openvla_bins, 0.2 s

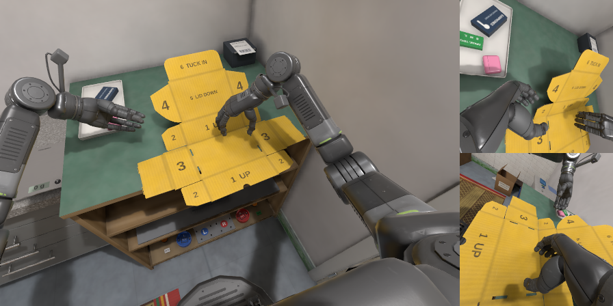R 22 -67 651, -2 65 76, -100 1 -4, 62, tips 15 8 124, 21 85 125, 4 86 125, -13 86 122, -27 88 110. L -258 -100 599, 92 25 30, 26 19 -95, 52, tips 15 -13 124, 21 -81 125, 4 -80 125, -12 -81 122, -28 -83 109. Base. Head -19 49. Camera 1368, 1 -62 -79

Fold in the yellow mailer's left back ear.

135 127 136 134 109 105 164 128 128 128 128 128 128 128 128 128 128 128 128 128 128 128 132 138 129 135 107 159 138 128 128 128 128 128 128 128 128 128 128 128 128 128 128 128 128 128 128 128 128
